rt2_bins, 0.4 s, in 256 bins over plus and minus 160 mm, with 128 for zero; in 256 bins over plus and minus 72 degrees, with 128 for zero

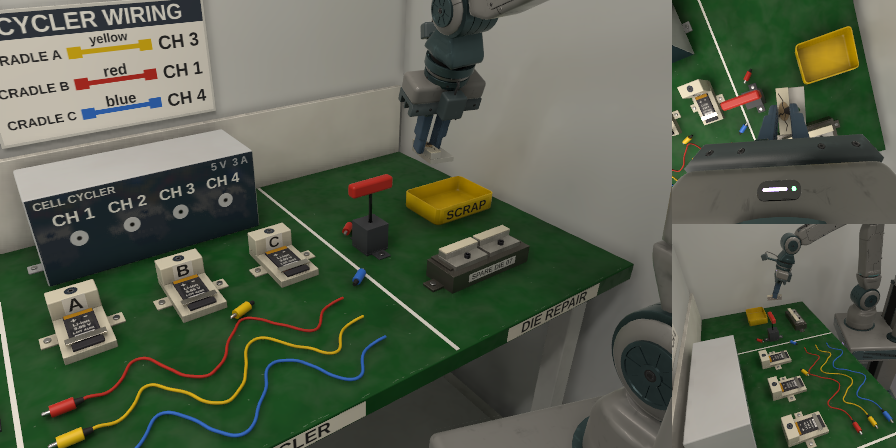R 512 94 185, 34 3 -94, 7 -100 -1, 16. Camera -254 433 489, 85 -21 -47, -25 -97 -2

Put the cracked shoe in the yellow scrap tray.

0 191 75 102 128 128 122 255
